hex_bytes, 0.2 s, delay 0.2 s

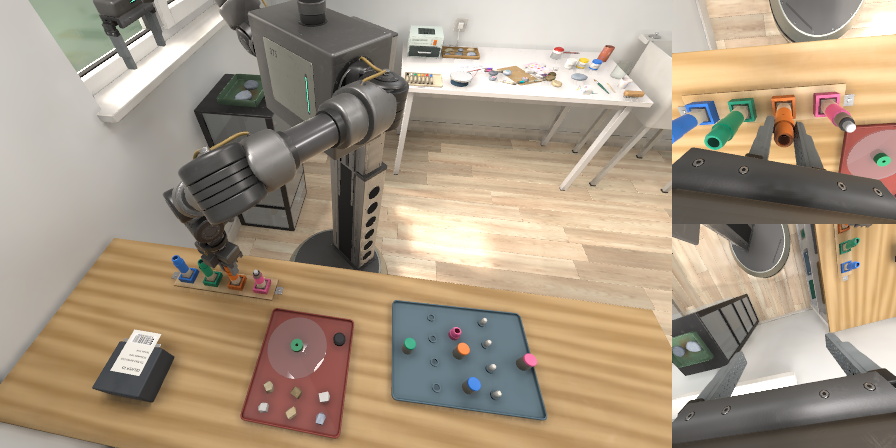R -467 295 784, -6 100 7, -23 5 -97, 110. L -318 745 443, 0 100 0, 89 0 -45, 27. Base. Camera 1646, -1 78 63, 100 2 0

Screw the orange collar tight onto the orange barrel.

8008008008008008000008008008008008008009D6800800800
